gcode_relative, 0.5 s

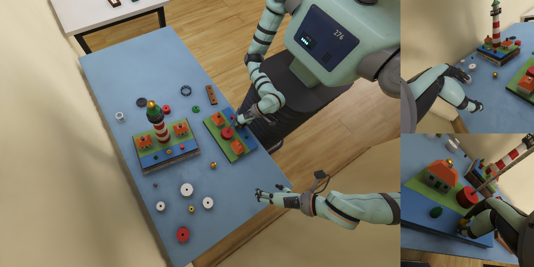R 322 22 35, 1 -1 -100, 93 -36 2, 9, tips 13 24 105, 13 52 106, 6 37 53. L 458 303 200, -13 -42 -90, -96 30 0, 59, tips 13 -3 105, 18 -75 106, 4 -75 105. Base. Camera 712 222 819, -24 -31 -92, -85 52 5

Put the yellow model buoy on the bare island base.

T1 G91 G1 X-0.7 Y-2.4 Z17.2 A0.0 B0.0 C0.0 S24.2
T1 M100 (thumb) -0.2 -8.4 -0.2
T1 M100 (index) 0.1 8.6 0.5
T1 M100 (middle) -1.0 -0.5 7.3
T2 G91 G1 X13.7 Y-8.2 Z-7.4 A-0.5 B-0.2 C4.4 S61.5
T2 M100 (thumb) -0.2 0.9 0.0
T2 M100 (index) 0.0 -1.0 0.0
T2 M100 (middle) 0.0 -1.1 0.0
